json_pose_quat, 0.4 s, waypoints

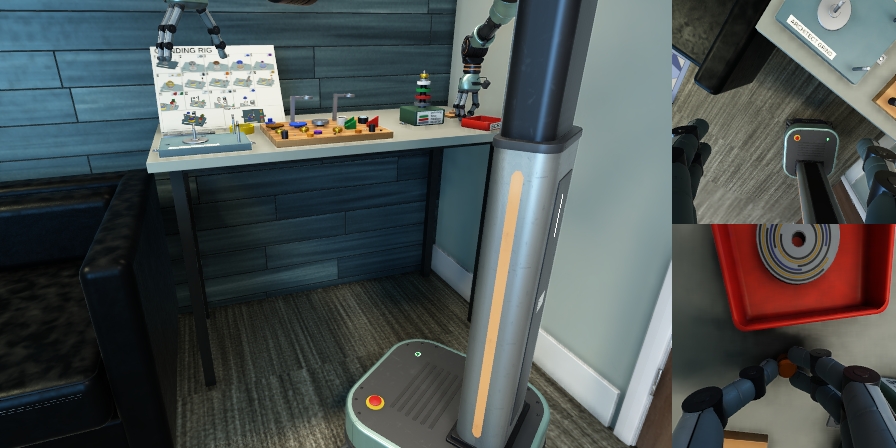R 293 -671 870, 1 5 -100, 33 94 5, 7, tips 0 -13 145, 12 12 146, -12 12 146. L 563 239 1105, 0 0 -100, 0 -100 0, 126, tips 0 75 145, 12 -74 147, -12 -74 147. Base. Camera -300 840 1124, 57 -72 -39, -79 -62 -1
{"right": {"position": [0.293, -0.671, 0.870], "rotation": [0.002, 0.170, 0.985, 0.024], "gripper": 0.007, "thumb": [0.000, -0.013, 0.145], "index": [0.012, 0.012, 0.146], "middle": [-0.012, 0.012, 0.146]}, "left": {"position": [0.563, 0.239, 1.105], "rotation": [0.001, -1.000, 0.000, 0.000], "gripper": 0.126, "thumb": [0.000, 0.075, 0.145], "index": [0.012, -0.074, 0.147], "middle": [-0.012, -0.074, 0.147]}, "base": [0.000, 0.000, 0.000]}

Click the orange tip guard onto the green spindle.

{"right": {"position": [0.357, -0.650, 0.998], "rotation": [0.003, 0.191, 0.981, 0.024], "gripper": 0.000, "thumb": [0.000, -0.002, 0.140], "index": [0.012, 0.003, 0.143], "middle": [-0.012, 0.004, 0.143]}}
